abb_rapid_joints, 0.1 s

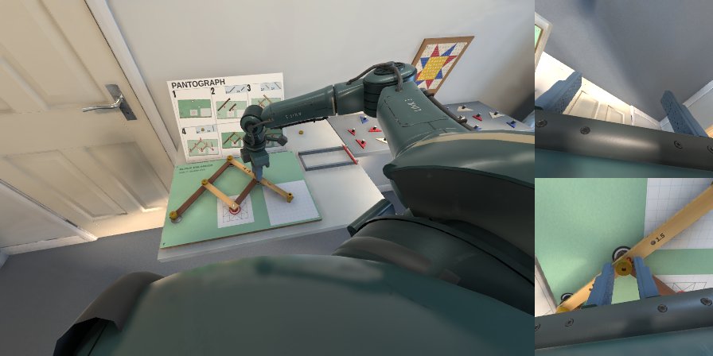R joints 88 50 -109 95 -93 70 148, 476 -264 55, 0 0 -100, -98 20 0, 28. L joints 125 69 -105 100 -75 106 -149, 415 379 329, 0 0 -100, 0 100 0, 110. Torso joints 445. Base. Head -35 49. Camera 94 -44 531, 54 -37 -75, -57 -82 0
T_ROB_R: MoveAbsJ [88.0,49.6,-108.6,94.8,-93.3,69.9,147.7], vmax, fine, tool0;
T_ROB_R: g_MoveTo 28.4;
T_ROB_L: MoveAbsJ [125.3,68.9,-105.0,99.7,-74.7,105.6,-148.7], vmax, fine, tool0;
T_ROB_L: g_MoveTo 110.0;
Set_torso [445.4];
Set_base [0.0,0.0,0.0];
Set_head [-34.6,48.8];

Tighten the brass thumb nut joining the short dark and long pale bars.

T_ROB_R: MoveAbsJ [87.9,49.6,-108.6,94.8,-93.3,69.9,144.4], vmax, fine, tool0;
Set_base [-0.2,-0.1,0.0];
